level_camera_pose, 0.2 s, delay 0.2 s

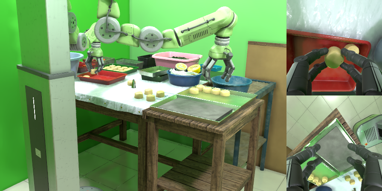R 316 335 1404, -4 99 13, -96 0 -27, 62, tips 18 -39 147, 18 39 146, -18 39 146, -18 -39 146. L -305 455 2094, -9 99 4, -92 -10 39, 27, tips 18 22 147, 18 -21 146, -18 -22 146, -18 22 146. Base. Camera 530, 0 28 96, 100 -1 0
R579584601496599513404500473062t500500500i500500500m500500500r500500500 L424614774491599504408490539027t500500500i500500500m500500500r500500500 B500500500

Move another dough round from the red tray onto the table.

L437611757493600503410492544026i500501500r500499500
